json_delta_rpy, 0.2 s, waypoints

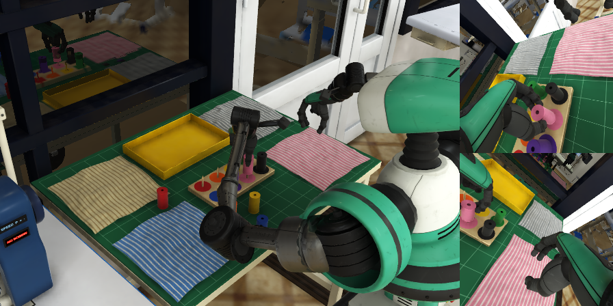R 511 -262 950, -1 0 -100, 100 1 -1, 38, tips 15 20 124, 24 73 125, 7 73 125, -10 41 66, -22 39 60. L 578 -63 889, -3 -1 -100, -73 68 1, 22, tips 15 -26 124, 24 -64 125, 6 -61 125, -10 -43 56, -22 -42 51. Base. Camera -272 853 1764, 58 -58 -57, -68 -73 4

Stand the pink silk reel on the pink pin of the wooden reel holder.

{"right": {"position": {"x": 0.0, "y": 0.1, "z": 0.1}, "rotation": {"roll": 0.0, "pitch": -0.1, "yaw": 0.1}, "thumb": {"thumb_x": 0.0, "thumb_y": -0.1, "thumb_z": 0.0}, "index": {"index_x": 0.0, "index_y": 0.1, "index_z": 0.0}, "middle": {"middle_x": 0.0, "middle_y": 0.6, "middle_z": 0.0}, "ring": {"ring_x": 0.0, "ring_y": 0.1, "ring_z": -0.3}, "little": {"little_x": 0.6, "little_y": 0.5, "little_z": -0.2}}, "left": {"position": {"x": 0.3, "y": -0.1, "z": -9.4}, "grip": 0.06, "thumb": {"thumb_x": 0.4, "thumb_y": -8.3, "thumb_z": -1.2}, "index": {"index_x": -0.6, "index_y": 3.9, "index_z": -1.0}, "middle": {"middle_x": -0.1, "middle_y": 3.4, "middle_z": -1.4}, "ring": {"ring_x": -0.1, "ring_y": -0.1, "ring_z": -0.1}, "little": {"little_x": -0.3, "little_y": 0.0, "little_z": -0.3}}, "base": {"forward": 0.0, "left": 0.1, "turn_left": 0.0}}
